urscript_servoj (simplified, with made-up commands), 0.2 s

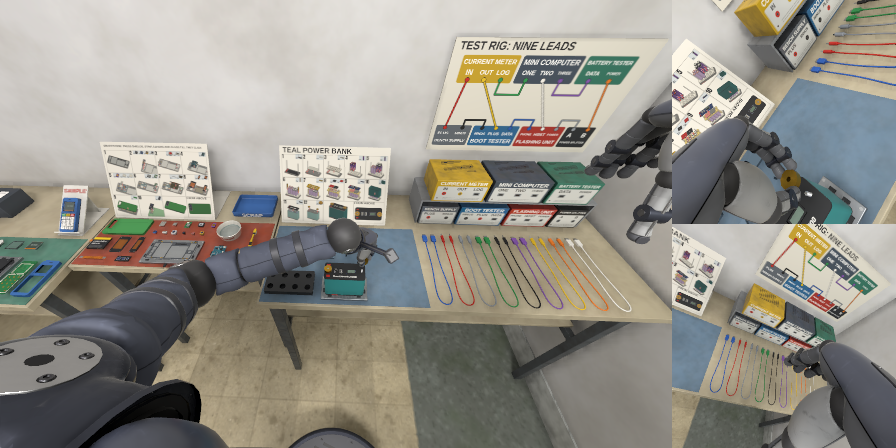R joints 113 53 -69 120 -93 102 -114, 444 -193 560, 0 0 -100, 100 0 0, 96, tips 15 -12 123, 21 106 124, 4 106 125, -13 107 122, -28 104 102. L joints 41 30 -58 100 23 -72 48, 564 101 154, 1 -1 -100, -99 16 -1, 14, tips 14 -31 124, 23 -61 125, 6 -60 125, -11 -42 56, -22 -42 51. Torso joints 880. Base. Camera 126 28 741, 66 24 -71, 34 -94 0
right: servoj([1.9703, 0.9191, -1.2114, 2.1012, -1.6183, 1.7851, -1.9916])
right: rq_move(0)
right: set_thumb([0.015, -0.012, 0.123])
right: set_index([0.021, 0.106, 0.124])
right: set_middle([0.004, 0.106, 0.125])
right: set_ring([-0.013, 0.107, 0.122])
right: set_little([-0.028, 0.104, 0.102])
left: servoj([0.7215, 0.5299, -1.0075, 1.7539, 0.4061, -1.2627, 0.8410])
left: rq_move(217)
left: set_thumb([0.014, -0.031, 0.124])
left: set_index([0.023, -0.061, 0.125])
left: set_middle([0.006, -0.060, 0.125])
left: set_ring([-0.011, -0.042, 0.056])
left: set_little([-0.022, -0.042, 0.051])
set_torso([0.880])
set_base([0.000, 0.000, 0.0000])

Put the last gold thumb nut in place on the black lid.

left: servoj([0.6912, 0.5053, -1.0064, 1.7639, 0.3229, -1.3327, 0.9439])
left: rq_move(255)
left: set_thumb([0.015, -0.044, 0.120])
left: set_index([0.022, -0.055, 0.123])
left: set_middle([0.006, -0.053, 0.122])
left: set_ring([-0.011, -0.043, 0.056])
